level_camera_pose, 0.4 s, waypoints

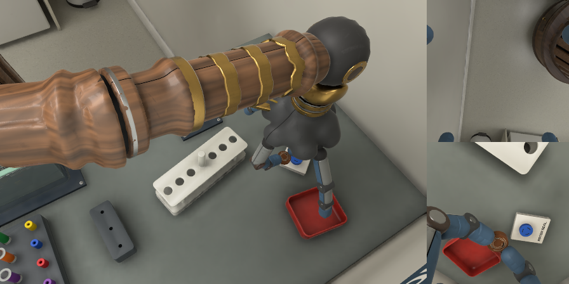R 150 577 304, -1 100 1, 87 1 50, 20, tips 0 -20 163, 126 0 172, 0 20 163, -125 0 172. L -165 578 963, 0 100 0, -6 0 -100, 195, tips 0 110 179, 110 0 179, 0 -110 179, -110 0 179. Base. Camera 688, 2 86 50, 100 -2 0
R538644326499600501587501550020t500500500i500500500m500500500r500500500 L459644491500600500494500400195t500500500i500500500m500500500r500500500 B500500500

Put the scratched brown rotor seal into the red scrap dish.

R551645313500600501599500490005t500502498m500496497r499500500 L459645491
